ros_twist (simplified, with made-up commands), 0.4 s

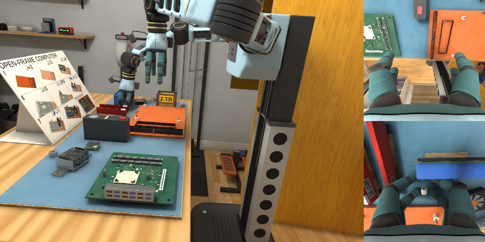R 579 -84 26, 11 0 -99, -1 -100 0, 20, tips 19 -18 131, 19 18 131, -19 17 131, -19 -17 131. L 394 250 243, 0 0 -100, 0 -100 0, 112, tips 19 66 131, 19 -66 131, -19 -66 131, -19 66 131. Base. Camera 294 1067 396, 1 -94 -35, -100 -3 6

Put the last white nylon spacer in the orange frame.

right_twist: {linear: {x: -0.013, y: 0.000, z: 0.020}, angular: {x: -0.02, y: -0.62, z: 0.04}}
right_gripper: {position: 0.020}
right_thumb: {thumb_x: 0.000, thumb_y: 0.000, thumb_z: 0.000}
right_index: {index_x: 0.000, index_y: 0.000, index_z: 0.000}
right_middle: {middle_x: 0.000, middle_y: 0.000, middle_z: 0.000}
right_ring: {ring_x: 0.000, ring_y: 0.000, ring_z: 0.000}
left_twist: {linear: {x: 0.001, y: 0.000, z: 0.000}, angular: {x: 0.00, y: 0.00, z: 0.00}}
left_gripper: {position: 0.112}
left_thumb: {thumb_x: 0.000, thumb_y: 0.000, thumb_z: 0.000}
left_index: {index_x: 0.000, index_y: 0.000, index_z: 0.000}
left_middle: {middle_x: 0.000, middle_y: 0.000, middle_z: 0.000}
left_ring: {ring_x: 0.000, ring_y: 0.000, ring_z: 0.000}
cmd_vel: {linear: {x: 0.000, y: 0.000}, angular: {z: 0.000}}
